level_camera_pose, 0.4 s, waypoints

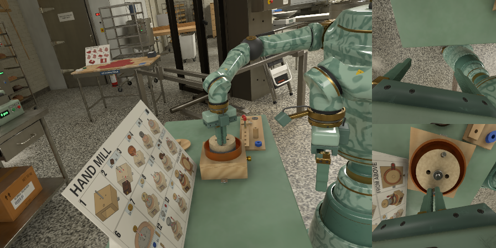R 66 459 824, -1 100 0, 95 1 31, 7. L 256 379 489, 0 100 0, 40 0 91, 108. Base. Camera 598, -6 41 91, 99 14 0
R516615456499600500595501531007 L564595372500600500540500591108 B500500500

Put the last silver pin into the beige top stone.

R516615456499600500595501531020
